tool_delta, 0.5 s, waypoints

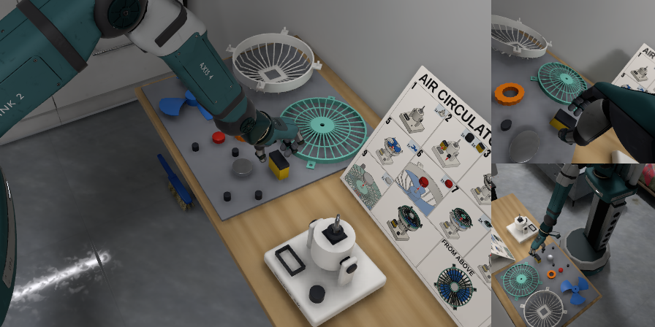R 55 848 782, -7 99 14, 89 0 46, 38, tips 15 20 124, 21 73 125, 4 73 125. Base. Camera 926, -1 75 66, 100 1 0

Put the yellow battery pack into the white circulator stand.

R497513524500500500501t500500500m500500500 B500500500
